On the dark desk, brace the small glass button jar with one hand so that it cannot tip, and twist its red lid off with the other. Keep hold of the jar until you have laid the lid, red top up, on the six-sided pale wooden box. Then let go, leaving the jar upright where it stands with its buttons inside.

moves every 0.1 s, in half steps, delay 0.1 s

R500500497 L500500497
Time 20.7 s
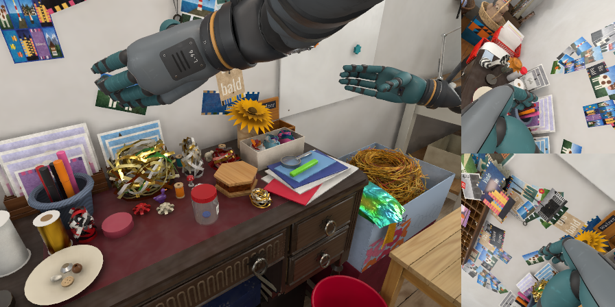C529 R572539405406490466468487594096t515488623i521606624m504606625r487607622l472604602e684548371 L468512349450507586580464549096t515512623i521394624m504394625r487393622l472396602e515489257

hold
Ri501500500r500489501l500498501
R498498496i502500500m501500500r500458494l502476507 L498500496
Rm502500500r502437467l506446496
Rm502500500r503449447l507439468
Ri501500500r502476456l504462454
Rr501496479l502488463
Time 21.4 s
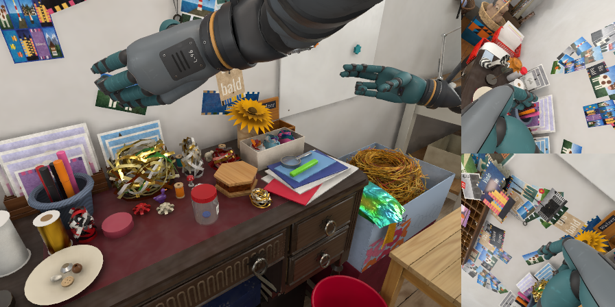C529 R572539405406490466468487594096t515488623i523606624m506606625r489543591l477550598e684548371 L467512349450507586580464549096t515512623i521394624m504394625r487393622l472396602e515489257

Rl500500483
Ri500498501r500501495l501500494 Lr500501500
R494502495500502500500t500506501i500492501m500494500 L492504488498500499500t500494501i500506501m500506500r500506500l500504502e492512491
R486506491500504497500t500511501m500489500 L478508474493500496500t500489501i500511501m500512500r500512500l500509504e479532475
R480508486t500508501m500495500r500500499e491526505 L468512466491500495500t500492501i500509501m500512500r500512500e477538468
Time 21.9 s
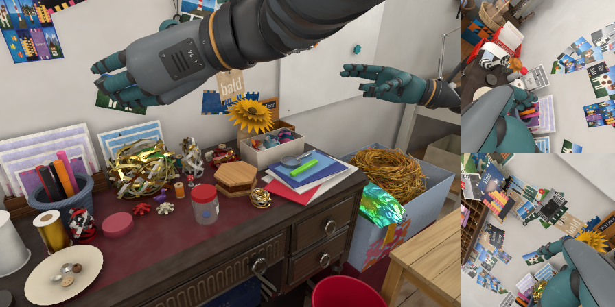C529 R572539405406490467468487594096t515489623i524602625m506605625r490540567l479539560e684549372 L467512348450508586579464549096t515511623i521396625m504395625r487395622l472397603e514490256

R479508485500502497500t500505500i500497500m500495500e488514508 L467514467491502495500t500494500i500505500m500505500r500505500
R480510486501504496500t500504501i500497500e490504509 L472516471489504494500t500498500i500501500r500503500l500503502
R482510487501504496500t500510501i500494501m500494500r500500498l500501498e490492512 L473516473489504494500t500488501i500506501m500502500
R482512487500504497500t500499500i501500500m500499500r500499500l500501500 L470520470488504495500t500498500i500502500
R470518483499508494500i500501500r500500501l500500501 L456544466478514492500t500491500i500504500
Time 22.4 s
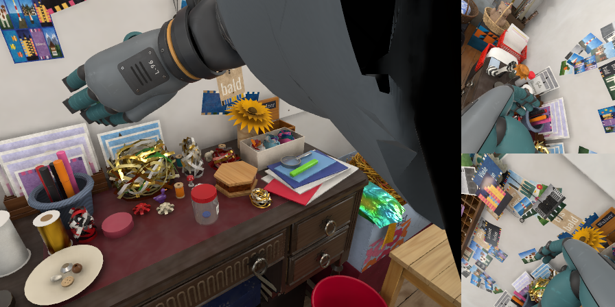C529 R567542402405493470470488595078t515501625i524594626m506595625r490540566l479539559e681552374 L459516341453519586579465550078t515499625i521407626m504405625r488406622l472405607e511498248

R455526476498510490500t500495499r500500501 L444572467469528487500t501483499i500508500m500505500
R448530472499510489500e458496538 L452584486466538487500t500503500i500499500m500501500
R446532471499510489500e450494542 L470584511467544493500m500499500
R449530473499510489500e443482544 L489576535469548500500
R451530472498510490500e434474544 L503566547471550504500
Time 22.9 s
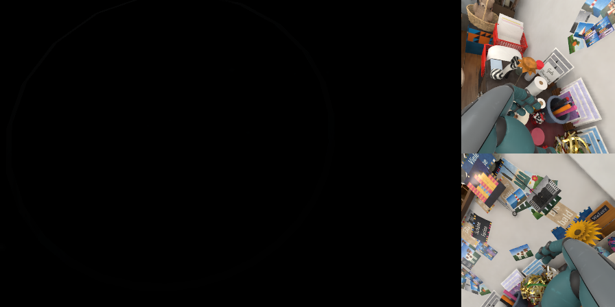C529 R555549397403499478478491597082t515498624i524595626m506595625r490540566l479539560e672550382 L448536337480545587588469536069t515493625i521410626m504409625r488407622l472406608e507507243

R452530470498510490500e424476541 L512558554472550508500
R452530470499510489500e420476537 L518550559475550511500
R451528472499510489500e413478532 L526542563476550514500
R451528472498510490500e409482525 L530536564476550516500
R451528472498510490500e401484516 L536530563477550518500
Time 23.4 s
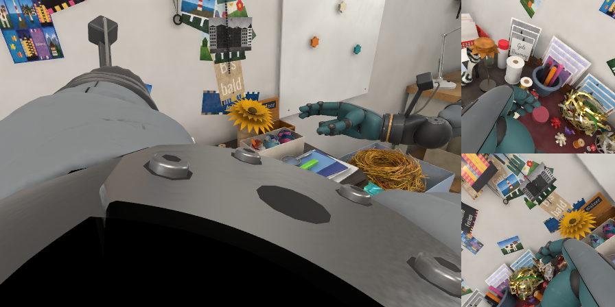C529 R540558390401509487486495599082t515498624i524595626m506596625r490540566l479539560e651544393 L453552352515566574598481497075t515498625i521408626m504408625r488407622l472406608e497512254

R451528472498510490500e400476511 L538524563478550520500
R451528472498510490500e397474502 L538518560478550523500
R451526472499510492500e397472492 L541516557480548525500e495496540
R451526472499510492500e402480483 L542512553480548525500e496494564
R451526472498510490500e416500479 L540510552481548526500
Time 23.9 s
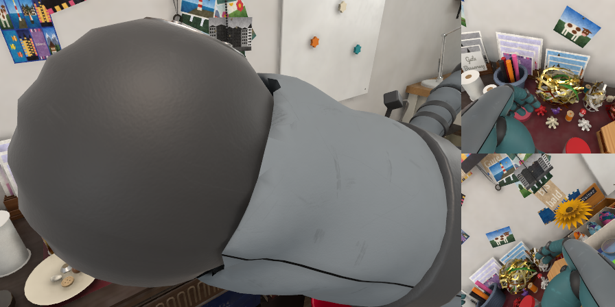C529 R526566383402517496496497600082t515498624i524595626m506596625r490540566l479539560e623538395 L463560368529583547589494455075t515498625i521408626m504408625r488407622l472406608e493510271

R451528472498510490500e423516477 L540506549481546529500
R451528472498510490500 L538504545480546530500
R453528472498510490500 L536502541480546530500
R452526473498510490500 L533500538481544529500
R455526473499510492500 L528498531483540527500
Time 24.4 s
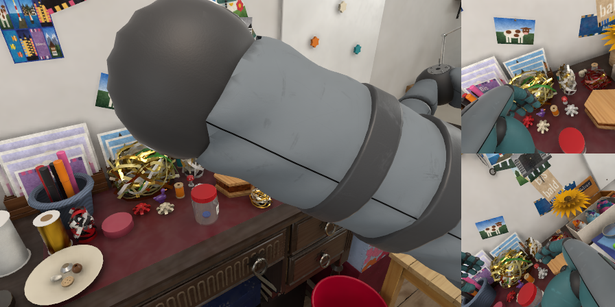C529 R512574376404526505505499600082t515498624i524595626m506596625r490540566l479539560e602540388 L472563381520596517561502421075t515498625i521408626m504408625r488407622l472406608e494508288

R462522476499508492500e456526469 L525498526484534526500
R471516481499506494500e471524476 L520496519488526521500
R481512489500504497500 L515496513492518516500
R489506494 L509498505496510507500e498506512
Le496512505
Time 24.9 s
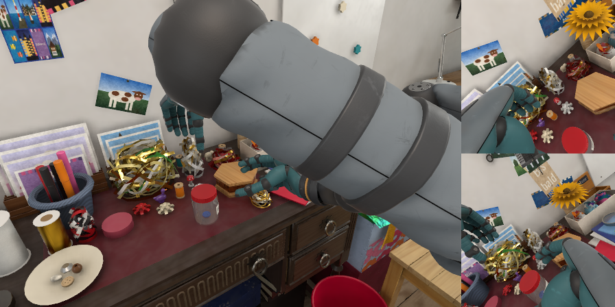C529 R502580371406532512512500599082t515498624i524595626m506596625r490540566l479539560e590546379 L477562387501600501536500407075t515498625i521408626m504408625r488407622l472406608e497506298

hold
hold
hold
hold
R504498498 L504498498
R506498499 L505496497
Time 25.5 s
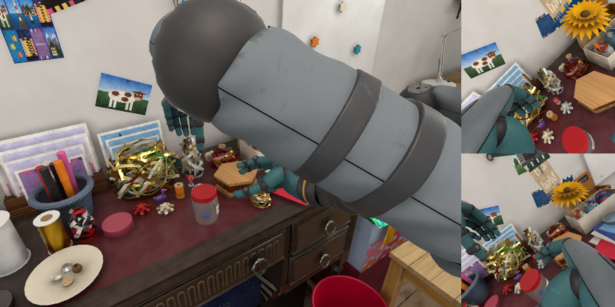C529 R501581371406532512512500599082t515498624i524595626m506596625r490540566l479539560e590546379 L477562387501600500534500406075t515498625i521408626m504408625r488407622l472406608e497507298

R506498499
R504498498
L503500500
hold
R501504498 L503504500
R501516498e500516500 L504516498e499520504
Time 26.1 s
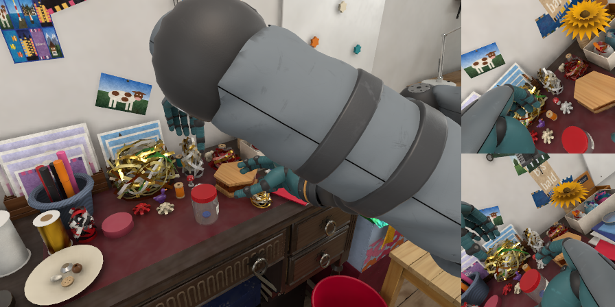C529 R502580371406532512512500599082t515498624i524595626m506596625r490540566l479539560e590546379 L477562387501600500534500406075t515498625i521408626m504408625r488407622l472406608e497507298

R503534500e500532500 L504534498e500536503
R503546500e500544500 L503546497e499546504
R503548500e500546500 L503548500e499546504
R503544500e500544500 L503544500e499544504
R503534500e500538500 L504534498e502540504
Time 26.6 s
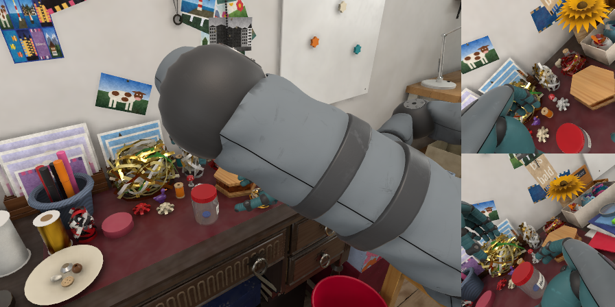C529 R502590371406532512512500599082t515498624i524595626m506596625r490540566l479539560e590555379 L477572387501600500534500406075t515498625i521408626m504408625r488407622l472406608e497516298

R503522500e502530501 L504520498e503534503
hold
L503498500
R503498497
hold
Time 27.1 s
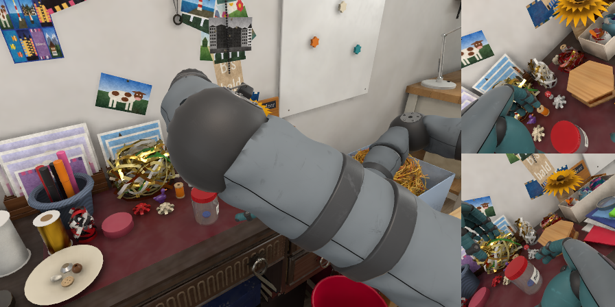C529 R502595371406532512512500599082t515498624i524595626m506596625r490540566l479539560e590561379 L477577387501600500534500406075t515498625i521408626m504408625r488407622l472406608e497522298

hold
L504498480509500502500
L507496457517500504500
L510494438526500503500
L515494429531500503500
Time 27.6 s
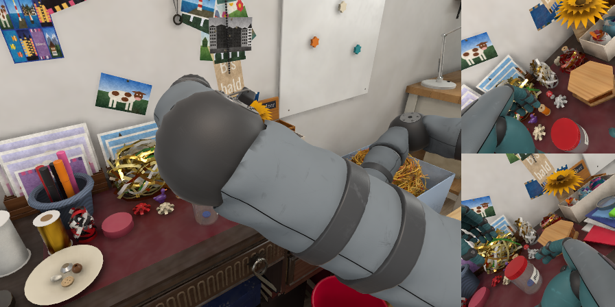C529 R502595371406532512512500599082t515498624i524595626m506596625r490540566l479539560e590561379 L477577383499600507534507406075t515498625i521408626m504408625r488407622l472406608e495521291

L516496425534500503500
L516498428531502503500e488566386
L514498436527502502500
L512498445524500502500
L512500448522500502500
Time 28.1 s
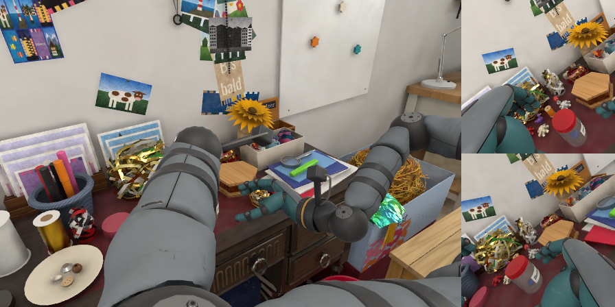C529 R502595370406532511512500599082t515498624i524595626m506596625r490540566l479539560e590561379 L481575365497593537533536413076t515498625i521408626m504408625r488407622l472406608e492535259

L514500452522500502500
L511500455522500502500e532646462
L507500454519500503500e543618471
L506500455516500503500e546586473
L505500463512500502500
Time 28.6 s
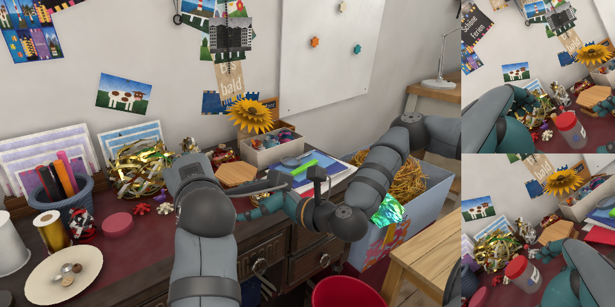C529 R502595370406532511512500599082t515498624i524595626m506596625r490540566l479539560e590561379 L483574353495582556532555423076t515498625i521408626m504408625r488407622l472406608e499572245

L504502480506500499500
hold
hold
hold
L499502517492500501500
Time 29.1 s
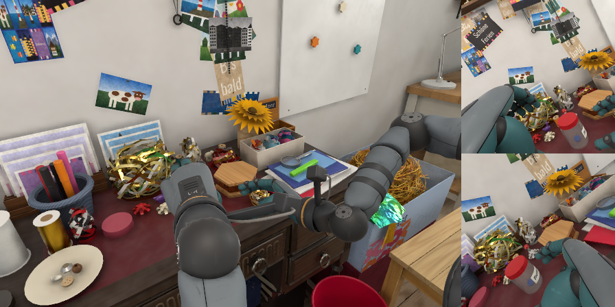C529 R502595371406532512512500599082t515498624i524595626m506596625r490540566l479539560e590561379 L484574348495579561532559426076t515498625i521408626m504408625r488407622l472406608e505580242

R503498500 L498504537484500500500
L497504544480500499500
L497504541480500499500
L496504539481498497500
L494506542478498498500
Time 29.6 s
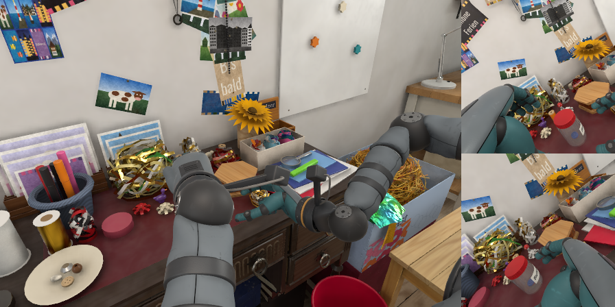C529 R502595371406532512512500599082t515498624i524595626m506596625r490540566l479539560e590561379 L483576357495587549532548419076t515498625i521408626m504408625r488407622l472406608e495560248

L494506547477498499500e493358575
R500502503 L496508554476498498500e499394592
R490508512 L497510563473500498500
R478516523498500499500 L493510567470500498500
R469522534 L492510572469498497500
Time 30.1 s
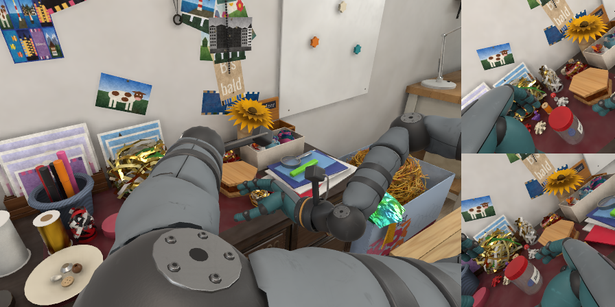C529 R501596372406532512512500599082t515498624i524595626m506596625r490540566l479539560e590561379 L480579370497596528535527410076t515498625i521408626m504408625r488407622l472406608e493526269

R462526539 L494518570470498498500
R458528541 L497538560474500500500
R455528538 L498556546480500499500
R451526534 L499560523490500499500
R453524528 L502552504
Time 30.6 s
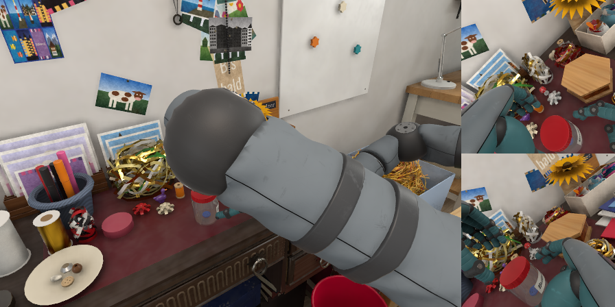C529 R489604383406533511512500599082t515498624i524595626m506596625r490540566l479539560e586566375 L479588387499600501535501407076t515498625i521408626m504408625r488407622l472406608e497523299

R463516519 L503540497
R475508511 L503528497
R489502504 L501514498500500500500
L503502500
hold
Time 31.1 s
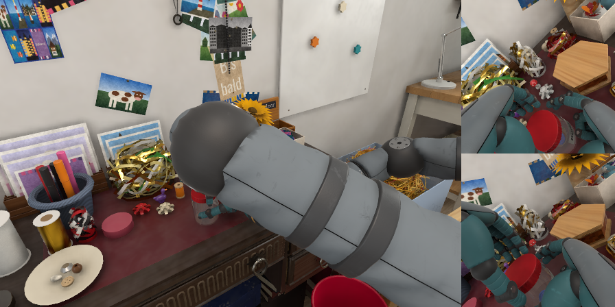C529 R480608387406533511512500599082t515498624i524595626m506596625r490540566l479539560e581569368 L478598387500600500535500406076t515498625i521408626m504408625r488407622l472406608e496526302

hold
Rt500504500i500498500m500497500 Lt500499500i500501500m500503500r500503500l501503501
Rt500506500i500496500m500495500 Lt500497500i500503500m500505500r500505500l501504501
Rt500506500 Lm500505500r500505500
Rt500506500i500497500m500495500 Lt500497500i500503500m500505500r500505500l500506501
Rt500506500i500496500m500495500 Lt500497500i500503500m500505500r500505500l500506500
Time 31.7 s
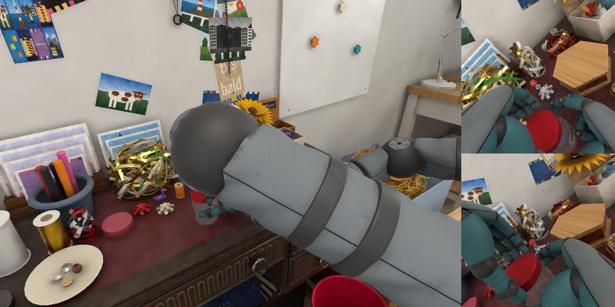C529 R480608387406533511512500599072t515504624i524591626m506591625r490540566l479539560e581569368 L478598388500600500535500406069t515496625i521411626m504412625r488412622l473411609e496526302

Rt500506500m500495500 Lt500497500m500505500r500505500l500506500
Rt500499500i500496500m500495500 Lt500497500i500503500m500505500r500505500l500504500
Rt500498500i500496500m500495500 Lt500497500i500503500m500505500r500505500l500505500
Rm500499500 Lt500497500m499500500r500505500l500505500
Ri500496500m500501500 Lt500497500i500503500m500499500r500505500l500505500
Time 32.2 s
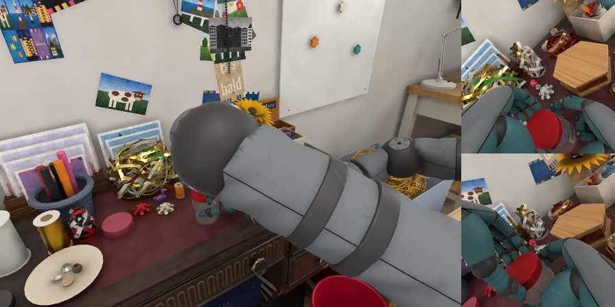C529 R480608387406533511512500599063t515506624i523585626m506584625r490540566l479539560e581569368 L478598388500600500535500406060t515492625i521415626m504419625r488420622l473420609e496526302

Ri500496500 Lt500501500i500504500r500505500l500505500
Ri500496500 Lr500505500l500505500
Rt500510500m500495499r500500499 Li500500499r500505500l500505500
Rt501528497i499489499m500487498r500500497l500500498 Lt501482498i500507499m500505499r500498500l500495500
Rt503543491i499481497m500480495l501500497 Lt502465494i500516498m500510498r500496500
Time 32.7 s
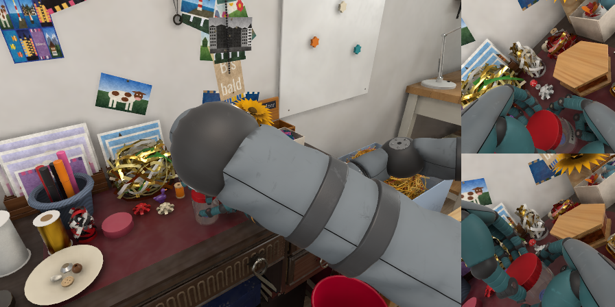C529 R480608387406533511512500599060t515507624i524582626m506583625r490540566l479539560e581569368 L478598388500600500535500406060t515493625i521418625m504418625r488427622l473428609e496526302

Rt504545489i498478496m500479495r500500497 Lt503455488i499523496m500512497
Rt503545487i498475495m500477494r500500497l501501497 L503498500500496500500t503458488m500513497
R503502500r500500497 L503498500500486500500t504457486i499527494m501517496r500503500l500503500e502502507
Rm499477494r500500497l500500498 L503498500500472500500e505498509
R504504498r500500497l500500498 L504498498500456500500t506458487e508496515
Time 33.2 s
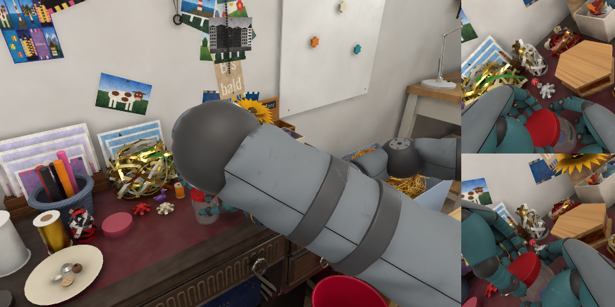C529 R479608387406533511512500599057t516510624i524582626m507583625r490540561l479540555e581569368 L478598388500600500542500409053t513487624i522419625m504418625r488424622l473422609e496526303

L503498500500446500500m500518496r500506499e511498522
Rr500501497l500501498 L503498500500438500500t512457487e505514528
L501496498500440500500t516456487m499519496e500526526
L500496497500462500500
R504502501r500501499l500501499 L501496498t516456486
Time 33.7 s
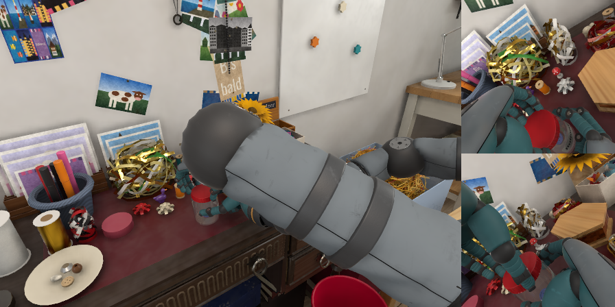C529 R480608387406533510511500599057t515510624i524582626m506583625r490541557l479540552e581569368 L478598388499600500579501438053t511487624i523420625m504418625r487427621l473424609e497528307

Lt510455485m501517496r500501500
L506496499500498500500t505455485i498526494m501515496r500496501
Rr499501499l500501499
Lt501456486r501500500
Lt500468493i499519497m501511498r500503499
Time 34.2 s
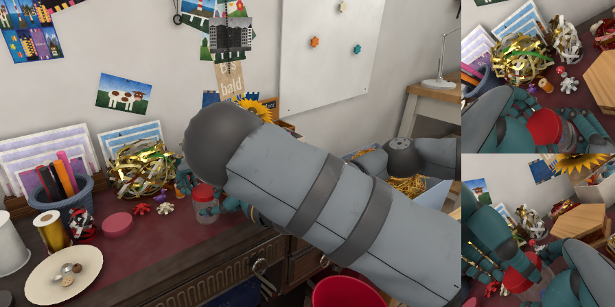C529 R480608388406533511512500599057t515510624i524582626m506582625r490542556l478542551e581570368 L478598387499600500581501441053t520487624i521419625m503420625r488427622l473424609e498528308

Lt500491499i500506500m500503500r500502500
Lt500501500i501500500m500499500r499499500l500499500
Lt501501500i500499500m500499500r500497500l500498500
Lt501501500i500499500m500498500r500496500l500497500
Lt501501500i500498500m500498500r500496500l500497500
Lt499506500i500494500m501494500r500492500l500492500
Lt497510500i500489500m501489500r500485500l500487499
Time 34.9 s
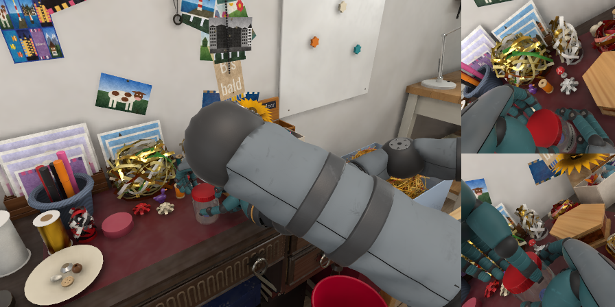C529 R480608388406533512512500599057t515510624i524582626m506582625r490542556l478542551e581570368 L479598388499600500581501441059t521490625i521416625m503417626r487424621l473421609e498528308

Lt496509500i500490500m501490500r500485500l500487498
Lt496505500i500496500m501495500
L501496498t497501500i500501500m501500500
L501478498503502500500t498499500i500503500m500501500e496500492
L502456494509504502500e492492475
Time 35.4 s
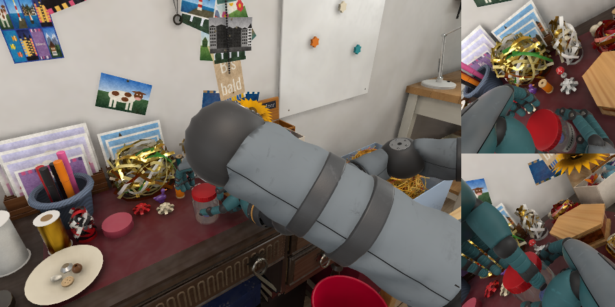C529 R480608388406533512512500599057t515510624i524582626m506582625r490542556l478542551e581570368 L479597388499600500581501441079t516500625i521406625m504407626r487408621l472406607e498528308

L501438480516506506500
L501432464522510505500
L498446443526512506500
L498464428529512506500
L497472422529512506500
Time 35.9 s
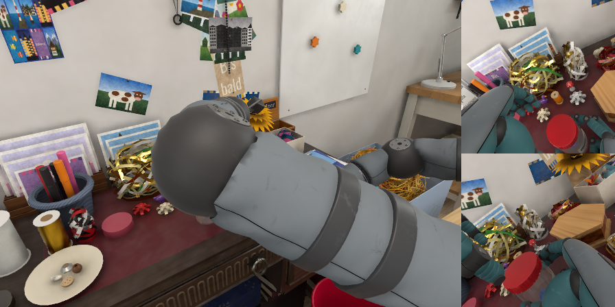C529 R480608388406533512512500599057t515510624i524582626m506582625r490542556l478542551e581570368 L478583381496598517576514437077t515499625i521408625m504407626r487407621l472406607e494524290

L497472422529512506500e486564374
L499474423529512506500e496588377
L499474423529512506500e509610386
L497474425528514507500
L496476427526512506500
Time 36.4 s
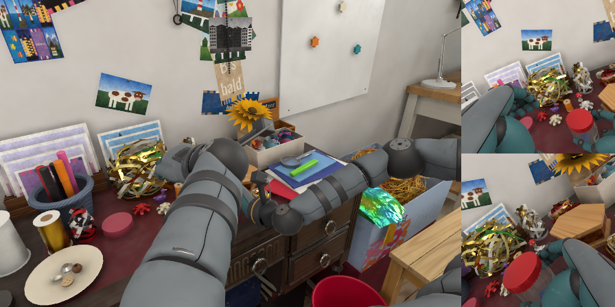C529 R480608388406533512512500599057t515510624i524582626m506582625r490542556l478542551e581570368 L477575361493589545567537436077t515499625i521408625m504407626r487407621l472406607e492545256

L497480438522510505500
L497486453517508504500
L499492476
L501498493
hold
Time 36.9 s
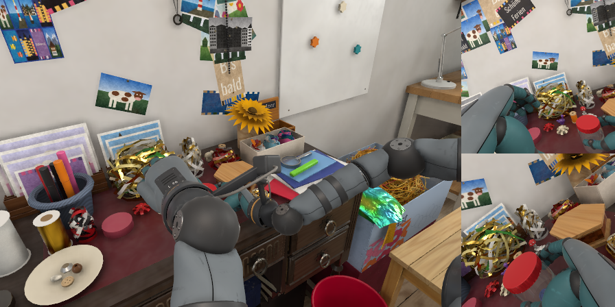C529 R480608388406533512512500599057t515510624i524582626m506582625r490542556l478542551e581570368 L476569347494579561560552439077t515499625i521408625m504407626r487407621l472406607e501570241

hold
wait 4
L500500500501500498500
L499502502e499508504
L497504503500500497500e497512510
L499504504498498496500e494510513
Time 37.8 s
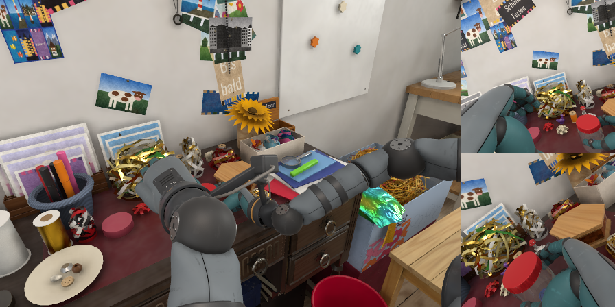C529 R480608388406533512512500599057t515510624i524582626m506582625r490542556l478542551e581570368 L475570347495579561560551439077t515499625i521408625m504407626r487407621l472406607e501571241

L498506506498498496500e494510513
L496508507498500496500e494508513
L498508509497500495500e493508515
L501508511497500495500e492510519
L501508514497500495500e491512521
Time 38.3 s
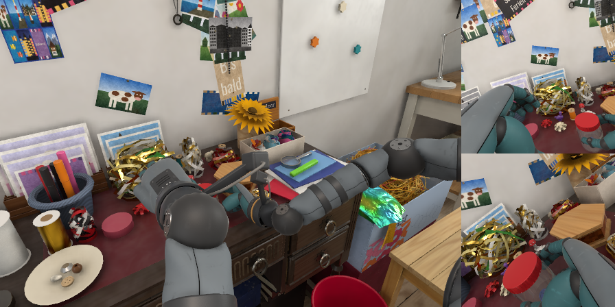C529 R480608388406533512512500599057t515510624i524582626m506582625r490542556l478542551e581570368 L474572349498580559563547438077t515499625i521408625m504407626r487407621l472406607e500573245

L500508516497502495500e489508522
L502508520495502496500e488508527
L505508522495502496500e487508531
L506506524495504496500e487506531
L506504524493504496500e486502533
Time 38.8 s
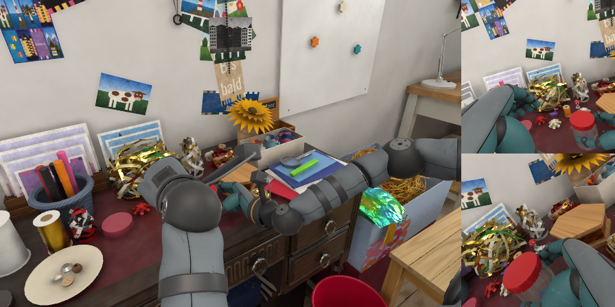C529 R480608388406533512512500599057t515510624i524582626m506582625r490542556l478542551e581570368 L474575354503583556564541435077t515499625i521408625m504407626r487407621l472406607e497576252

L509502523491504498500e485498534
L511502525493504499500e486498533
L511500525492506501500
L509498523492506501500
L509496523490504502500e487488534
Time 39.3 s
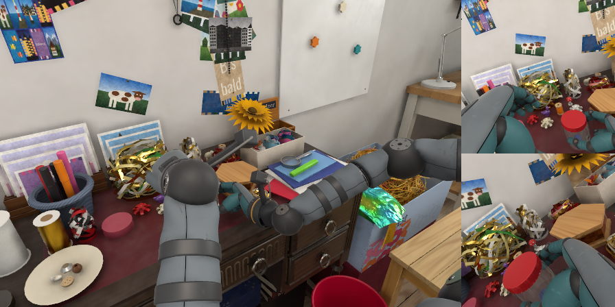C529 R480608388406533512512500599057t515510624i524582626m506582625r490542556l478542551e581570368 L476576361507587549562535430077t515499625i521408625m504407626r487407621l472406607e493575261

L511494522489504504500e487482531
L509492518491504505500e488482529
L507492516491504505500e490484528
L506492515491504505500e491484526
L505490512492502506500e492480522
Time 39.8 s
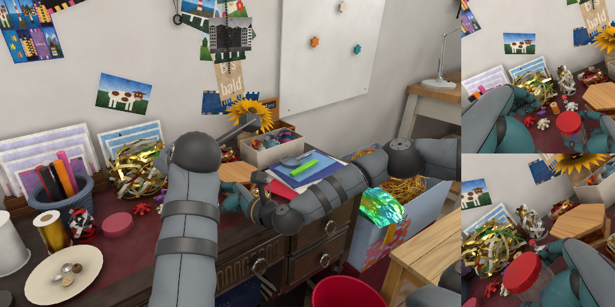C529 R480608388406533512512500599057t515510624i524582626m506582625r490542556l478542551e581570368 L478575367506591540558530424077t515499625i521408625m504407626r487407621l472406607e489571270

L504490508492502506500e493480518
L502490507492502506500e494482516
L502490507492500506500e494484516
L502490504493500505500e496484515
L500492503496500505500e498490509
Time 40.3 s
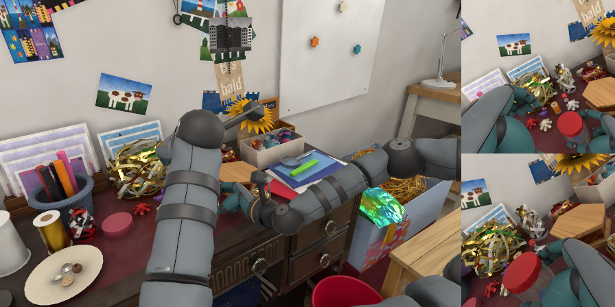C529 R480608388406533512512500599057t515510624i524582626m506582625r490542556l478542551e581570368 L478573369501595532555526421077t515499625i521408625m504407626r487407621l472406607e488565275

L502494501497500503500e498490506
L503496500497500503500
hold
hold
hold
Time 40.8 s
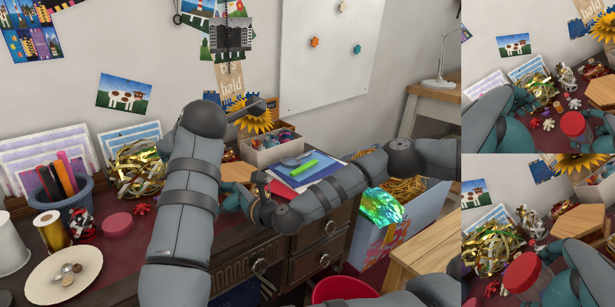C529 R480608388406533512512500599057t515510624i524582626m506582625r490542556l478542551e581570368 L477572369499596529554525420077t515499625i521408625m504407626r487407621l472406607e487563276

L503510518492504501500
L504520539482510500500
L505530559474514500500
L507540566470514501500
L509556565472514503500
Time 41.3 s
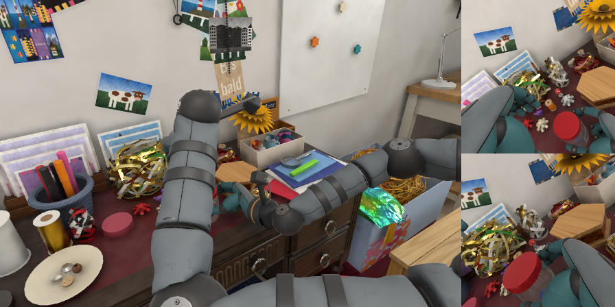C529 R480608388406533512512500599057t515510624i524582626m506582625r490542556l478542551e581570368 L478577379501599515548512413077t515499625i521408625m504407626r487407621l472406607e487564288

L508568553476512504500
L504570529487508503500
L501562508496504502500
L500550497
L501534498
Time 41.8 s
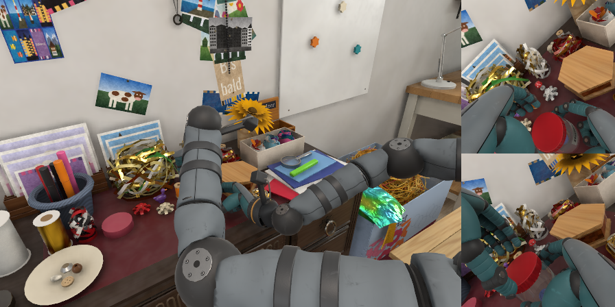C529 R480608387406533512512500599057t515510624i524582626m506582625r490542556l478542551e581570368 L478595388500600499540499408077t515499625i521408625m504407626r487407621l472406607e491566302

L503518500
hold
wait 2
Lt500496500i500505500m500505500r500505500l500510502
hold
Li500505500m500505500r500505500l500509501
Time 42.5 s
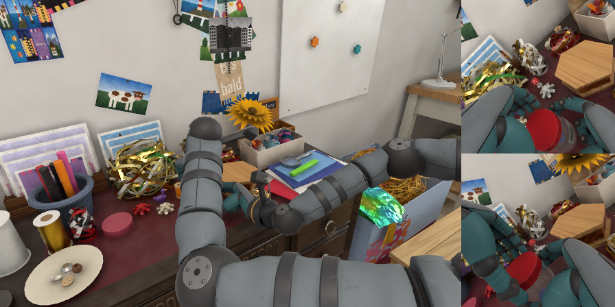C529 R480608388406533512512500599057t515510624i524582626m506582625r490542556l478542551e581570368 L478598388500600500540500408075t515498625i521409625m504408626r487408621l473408608e491569301

Lt500496500i500505500m500505500r500505500l500505500
Li500505500m500505500r500505500l500505500
Lt500496500i500505500m500505500r500505500l500505500
Lt500496500i500505500m500505500r500505500l500505500
Lt500496500i499500500m500505500r500505500l500505500
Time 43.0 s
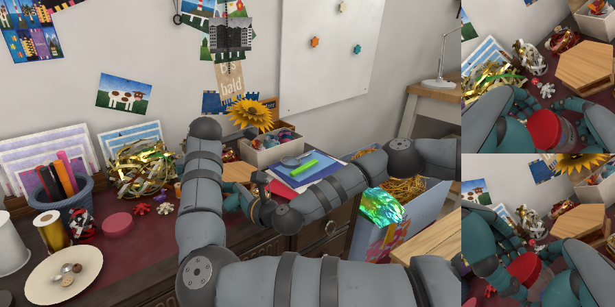C529 R480608388406533512512500599057t515510624i524582626m506582625r490542556l478542551e581570368 L478598388500600500540500408061t515493625i521417625m504416626r487417621l473421609e491569301

Lt500496500i500499500m500502500r500505500l500505500
Lt500492500i500505500m500502500l500497500
Lt501475496i500515498m500507498
Lt503460490i499522496m500512497
L503498500500488500500t504457488i499523496m501514497
